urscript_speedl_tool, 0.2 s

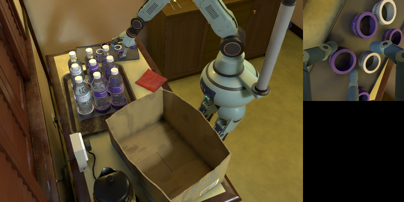R -181 984 1321, -49 86 14, -16 -25 95, 61, tips 0 -38 146, 33 19 146, -33 19 147. Base. Camera 1021, 0 73 69, 100 0 0

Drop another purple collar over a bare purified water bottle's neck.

speedl(in_tool([0.000, 0.000, 0.000, 0.00, 0.00, 0.00]), a=5)
rq_move(157)
set_thumb([0.000, 0.036, 0.000])
set_index([-0.027, -0.017, 0.000])
set_middle([0.023, -0.017, 0.000])
set_base([0.000, 0.000, 0.00])
